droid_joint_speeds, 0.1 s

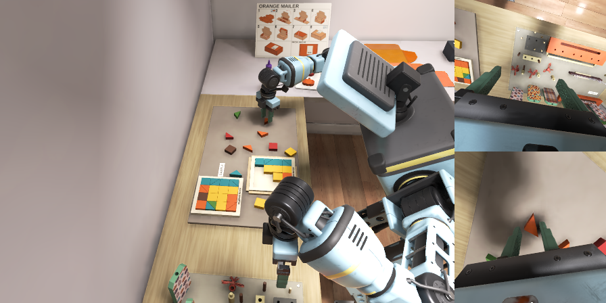R joints 105 69 -77 102 84 -89 -9, 493 -411 841, 0 0 -100, -66 75 0, 36. L joints 161 66 -100 93 108 -116 30, 451 435 1124, 0 0 -100, 0 100 0, 110. Torso joints 357. Base. Camera 502 810 1831, 11 -70 -70, -99 -11 -4

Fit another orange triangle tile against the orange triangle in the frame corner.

[0.00, 0.00, 0.00, 0.00, 0.00, 0.00, 0.00, 0.67, 0.00, 0.00, 0.00, 0.00, 0.00, 0.00, 0.00, 0.00, 0.000, 0.000, 0.000, 0.00]
